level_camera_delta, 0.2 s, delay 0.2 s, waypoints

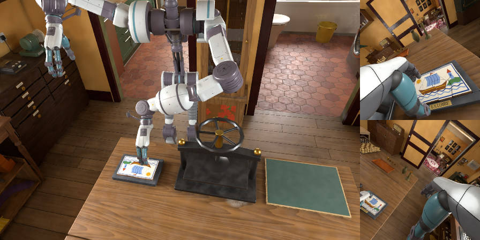R -539 518 978, 0 100 0, -12 0 -99, 119, tips 21 -14 152, 30 130 154, 6 130 155. L -246 1006 855, -1 100 -10, 2 10 100, 85, tips 21 -5 153, 30 -111 155, 5 -111 155. Base. Camera 1098, -4 67 74, 100 6 0

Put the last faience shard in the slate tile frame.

R501500500500500500500t500500500 L520452506507500500506t500503500i500496500m500497500 B500499500
